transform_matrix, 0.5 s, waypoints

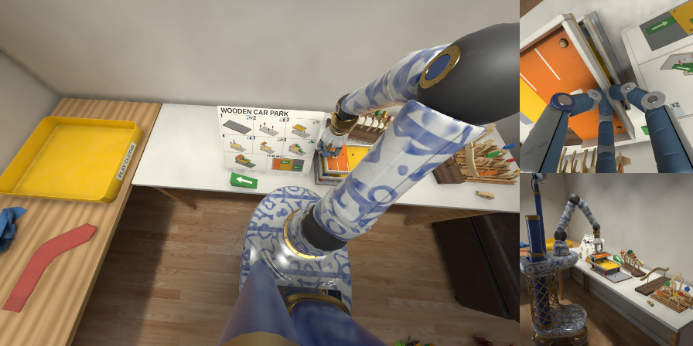R 392 -99 153, 0 -9 -100, 83 55 -5, 0, tips 0 -5 145, 10 6 146, -6 2 145. Base. Camera -1 155 785, 40 3 -92, 7 -100 0
matrix: -0.553 0.833 0.003 0.392 0.830 0.551 -0.088 -0.099 -0.075 -0.046 -0.996 0.153; gripper: 0.000; thumb: 0.000 -0.005 0.145; index: 0.010 0.006 0.146; middle: -0.006 0.002 0.145
base: 0.000 0.000 0.000

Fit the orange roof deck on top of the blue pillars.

matrix: -0.553 0.833 0.008 0.391 0.831 0.553 -0.055 -0.100 -0.050 -0.024 -0.998 0.143; gripper: 0.036; thumb: 0.000 0.021 0.125; index: -0.023 -0.014 0.116; middle: 0.026 -0.016 0.114
